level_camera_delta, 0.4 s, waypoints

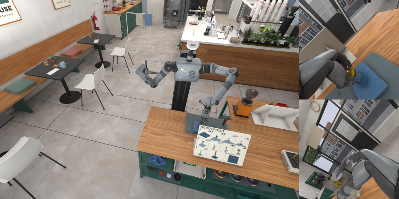R 49 800 1233, 86 -1 -51, -51 10 -86, 96, tips 17 -13 122, 29 106 123, 6 107 125, -18 107 121. L 541 1177 1001, 0 100 -2, 41 1 91, 29, tips 17 -23 123, 26 -69 124, 6 -69 125, -13 -42 57. Base. Camera 1315, 0 67 75, 100 0 0

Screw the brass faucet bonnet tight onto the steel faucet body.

R500500500 L500500499501431501508t500505500i500495500m500496500r500501500 B500500500
